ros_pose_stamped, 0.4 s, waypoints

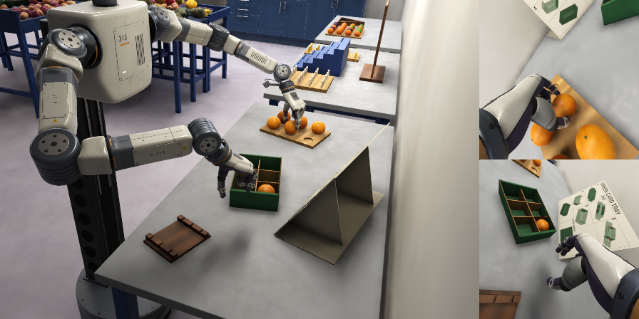R 553 -183 1002, 0 0 -100, 61 79 0, 60, tips 15 9 124, 23 84 125, 6 84 125, -10 41 66, -22 39 60. L 551 510 911, 0 0 -100, -84 54 0, 33, tips 15 -13 124, 15 -79 125, 7 -43 65, -9 -41 57, -21 -41 52. Base. Camera 862 -1039 1624, -29 82 -50, 94 35 4
right_pose: {position: {x: 0.5530, y: -0.1825, z: 1.0021}, orientation: {x: -0.322, y: -0.947, z: 0.001, w: 0.000}}
right_gripper: {position: 0.0599}
right_thumb: {thumb_x: 0.0151, thumb_y: 0.0090, thumb_z: 0.1244}
right_index: {index_x: 0.0234, index_y: 0.0839, index_z: 0.1254}
right_middle: {middle_x: 0.0061, middle_y: 0.0840, middle_z: 0.1252}
right_ring: {ring_x: -0.0099, ring_y: 0.0406, ring_z: 0.0657}
right_little: {little_x: -0.0215, little_y: 0.0389, little_z: 0.0595}
left_pose: {position: {x: 0.5506, y: 0.5104, z: 0.9106}, orientation: {x: -0.482, y: 0.876, z: -0.002, w: 0.001}}
left_gripper: {position: 0.0331}
left_thumb: {thumb_x: 0.0151, thumb_y: -0.0133, thumb_z: 0.1243}
left_index: {index_x: 0.0150, index_y: -0.0795, index_z: 0.1252}
left_middle: {middle_x: 0.0067, middle_y: -0.0434, middle_z: 0.0647}
left_ring: {ring_x: -0.0094, ring_y: -0.0408, ring_z: 0.0573}
left_little: {little_x: -0.0213, little_y: -0.0406, little_z: 0.0525}
base: {forward: 0.0000, left: 0.0000, turn_left: 0.000}

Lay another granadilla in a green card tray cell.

right_pose: {position: {x: 0.5523, y: -0.1827, z: 1.0021}, orientation: {x: -0.322, y: -0.947, z: 0.001, w: 0.000}}
right_gripper: {position: 0.0596}
right_thumb: {thumb_x: 0.0150, thumb_y: 0.0087, thumb_z: 0.1245}
right_index: {index_x: 0.0233, index_y: 0.0838, index_z: 0.1254}
right_middle: {middle_x: 0.0064, middle_y: 0.0840, middle_z: 0.1251}
right_ring: {ring_x: -0.0100, ring_y: 0.0408, ring_z: 0.0653}
right_little: {little_x: -0.0209, little_y: 0.0395, little_z: 0.0597}
left_pose: {position: {x: 0.5481, y: 0.4789, z: 0.9720}, orientation: {x: -0.482, y: 0.876, z: -0.002, w: 0.001}}
left_gripper: {position: 0.0184}
left_thumb: {thumb_x: 0.0152, thumb_y: -0.0261, thumb_z: 0.1229}
left_index: {index_x: 0.0160, index_y: -0.0669, index_z: 0.1240}
left_middle: {middle_x: 0.0067, middle_y: -0.0444, middle_z: 0.0630}
left_ring: {ring_x: -0.0101, ring_y: -0.0434, ring_z: 0.0557}
left_little: {little_x: -0.0213, little_y: -0.0415, little_z: 0.0507}
base: {forward: 0.0000, left: 0.0004, turn_left: 0.000}
